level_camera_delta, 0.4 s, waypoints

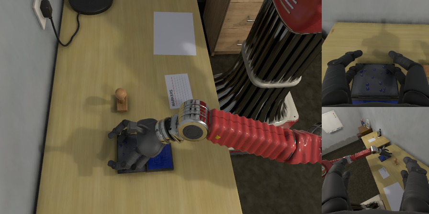R 137 301 701, -16 39 -91, -93 24 27, 126, tips 18 -74 147, 18 74 147, -18 74 147, -18 -74 147. L -83 692 255, -77 64 -7, -9 1 100, 60, tips 18 38 147, 18 -38 146, -18 -38 147, -18 38 147. Camera 730, 4 87 49, 100 -5 0

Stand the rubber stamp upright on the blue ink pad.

L507443532500496500499t500500500i500500500m500500500r500501500
